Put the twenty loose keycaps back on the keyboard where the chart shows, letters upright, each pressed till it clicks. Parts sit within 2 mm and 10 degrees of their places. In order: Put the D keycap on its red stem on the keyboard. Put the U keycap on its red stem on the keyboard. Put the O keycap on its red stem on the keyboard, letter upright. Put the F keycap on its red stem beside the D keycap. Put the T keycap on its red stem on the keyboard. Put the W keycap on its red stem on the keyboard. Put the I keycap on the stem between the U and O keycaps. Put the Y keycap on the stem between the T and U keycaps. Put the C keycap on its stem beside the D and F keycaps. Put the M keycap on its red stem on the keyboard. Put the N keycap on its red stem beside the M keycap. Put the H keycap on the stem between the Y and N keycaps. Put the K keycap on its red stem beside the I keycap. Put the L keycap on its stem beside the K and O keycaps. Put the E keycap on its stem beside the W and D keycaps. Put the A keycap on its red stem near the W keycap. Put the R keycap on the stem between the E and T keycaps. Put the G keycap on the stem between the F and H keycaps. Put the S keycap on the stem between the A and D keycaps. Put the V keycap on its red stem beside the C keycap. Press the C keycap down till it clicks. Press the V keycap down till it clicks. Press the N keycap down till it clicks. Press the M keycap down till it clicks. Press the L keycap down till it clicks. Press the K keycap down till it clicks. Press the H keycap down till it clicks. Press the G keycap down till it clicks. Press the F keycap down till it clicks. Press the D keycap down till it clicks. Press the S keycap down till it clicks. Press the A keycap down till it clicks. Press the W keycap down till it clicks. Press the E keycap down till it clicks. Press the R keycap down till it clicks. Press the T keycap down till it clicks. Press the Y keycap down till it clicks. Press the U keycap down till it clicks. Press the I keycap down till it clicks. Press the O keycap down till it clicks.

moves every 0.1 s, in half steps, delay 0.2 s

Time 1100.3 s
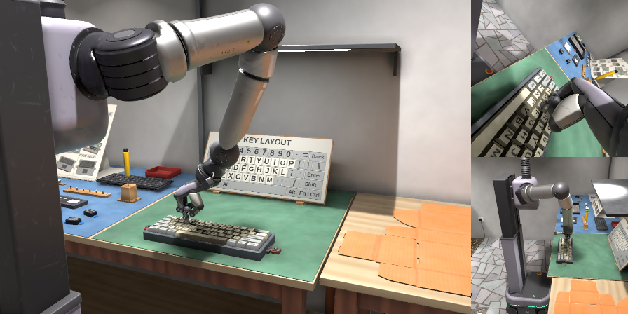C513 R471597491500600500408500539000t518537568i515537604m505537563r492534555e515486463

R502504498
R502492498i499505502
R487488504i499506502
R470488511i499505502
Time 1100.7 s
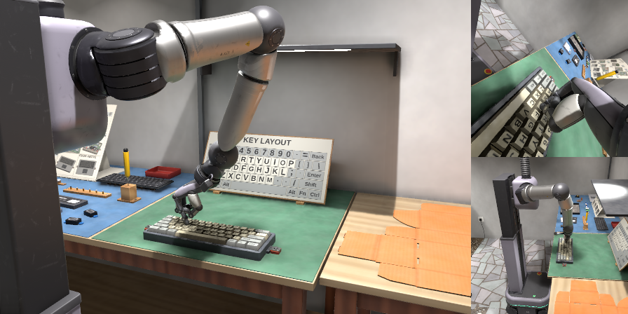C513 R470597491500600500408500539000t518537568i515536603m505537563r492534555e515486464

R468498511i500502501
R480512509i500501500
R491522503i500499500
R498526500
